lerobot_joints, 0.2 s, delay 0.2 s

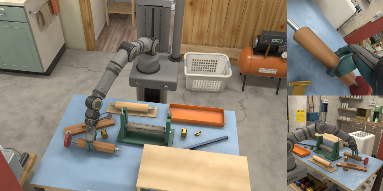R joints 17 60 -6 59 30 28 -40, 664 -185 893, 0 -5 -100, 100 -3 0, 34, tips 12 14 105, 20 61 105, 5 61 106. Torso joints 578. Base. Camera 1471 199 2024, -72 -12 -68, -16 99 0
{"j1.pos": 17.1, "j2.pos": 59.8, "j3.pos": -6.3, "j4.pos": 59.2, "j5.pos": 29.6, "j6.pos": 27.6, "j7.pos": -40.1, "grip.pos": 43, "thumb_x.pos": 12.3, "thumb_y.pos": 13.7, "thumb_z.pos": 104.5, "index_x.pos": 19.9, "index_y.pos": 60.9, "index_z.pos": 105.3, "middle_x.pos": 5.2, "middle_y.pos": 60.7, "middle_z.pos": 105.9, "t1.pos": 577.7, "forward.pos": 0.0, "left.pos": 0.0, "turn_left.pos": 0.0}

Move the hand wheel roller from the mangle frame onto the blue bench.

{"j1.pos": 17.4, "j2.pos": 60.6, "j3.pos": -5.7, "j4.pos": 59.3, "j5.pos": 29.8, "j6.pos": 26.4, "j7.pos": -40.6, "grip.pos": 24, "thumb_x.pos": 12.7, "thumb_y.pos": 30.3, "thumb_z.pos": 101.0, "index_x.pos": 18.8, "index_y.pos": 51.9, "index_z.pos": 103.4, "middle_x.pos": 5.0, "middle_y.pos": 50.7, "middle_z.pos": 102.6, "t1.pos": 577.9, "forward.pos": -0.1, "left.pos": 0.0, "turn_left.pos": 0.0}
